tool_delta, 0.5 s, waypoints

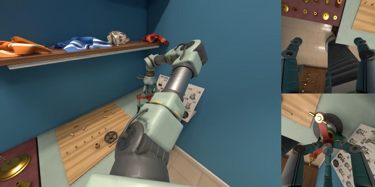R 66 399 630, 0 100 0, 75 0 67, 36, tips 0 -26 146, 22 13 146, -23 13 146. L -423 309 -20, 0 100 0, 10 0 99, 142, tips 0 82 147, 71 -41 147, -71 -41 147. Base. Head -84 32. Camera 635, 0 53 85, 100 0 0

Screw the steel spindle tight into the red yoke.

R499500500500500467490t500506500i496498500m505497500 L500500500 B500500500
